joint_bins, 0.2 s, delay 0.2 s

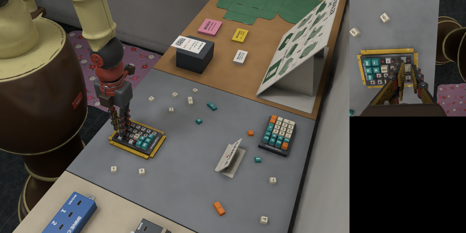R joints 11 9 49 113 0 10 89, 379 -64 47, -1 0 -100, -98 17 1, 14. Torso joints 291. Base. Camera 708 -622 779, -18 65 -74, 96 27 0

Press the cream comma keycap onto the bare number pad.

128 129 128 127 128 128 128 19 128 128 128 128
